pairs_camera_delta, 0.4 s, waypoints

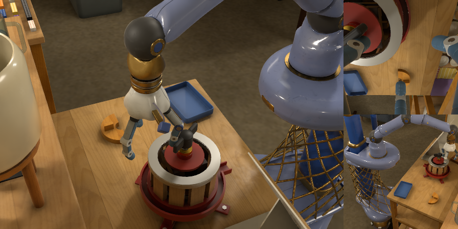R -52 52 865, -2 73 68, -99 -10 7, 93, tips 0 -54 147, 47 27 147, -47 27 147. Base. Camera 843, 3 -74 -68

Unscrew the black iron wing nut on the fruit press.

position x=+53 y=+3 z=-4 rotation rx=-0.2 ry=-0.1 rz=+0.3 thumb thumb_x=+0 thumb_y=+0 thumb_z=+0 index index_x=+0 index_y=+0 index_z=+0 middle middle_x=-1 middle_y=+0 middle_z=+0 | base forward=+0 left=+0 turn_left=+0.0
